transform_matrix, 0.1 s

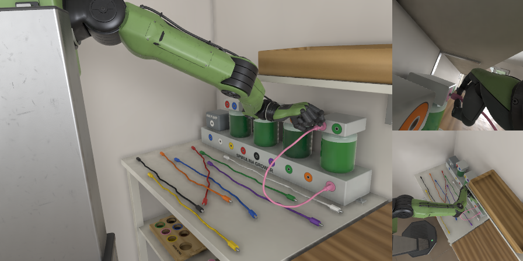R 129 -758 230, -43 -60 -68, -67 -30 68, 4, tips 17 34 106, 18 61 110, 6 45 63, -10 43 55. Base. Camera -677 -236 508, 95 -16 -28, -18 -98 -6
matrix: 0.611 -0.666 -0.428 0.129 -0.745 -0.301 -0.595 -0.758 0.267 0.682 -0.680 0.230; gripper: 0.004; thumb: 0.017 0.034 0.106; index: 0.018 0.061 0.110; middle: 0.006 0.045 0.063; ring: -0.010 0.043 0.055
base: 0.000 0.000 0.000

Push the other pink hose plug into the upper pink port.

matrix: 0.612 -0.665 -0.428 0.129 -0.745 -0.302 -0.595 -0.758 0.266 0.683 -0.680 0.229; gripper: 0.009; thumb: 0.017 0.031 0.107; index: 0.017 0.067 0.109; middle: 0.006 0.044 0.066; ring: -0.010 0.042 0.058
base: 0.000 0.000 0.001
